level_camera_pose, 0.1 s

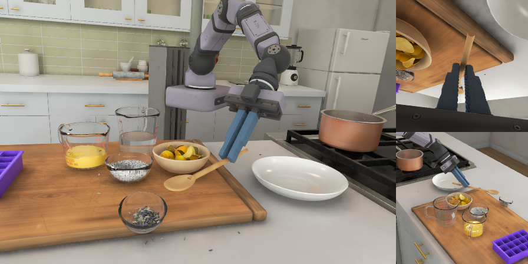R 79 215 594, -41 73 -55, 80 -1 -61, 10. Camera 303, 2 27 96, 100 -6 0
R520554398459573445580499439010

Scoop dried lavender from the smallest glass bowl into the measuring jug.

R520554399458572444580500439000
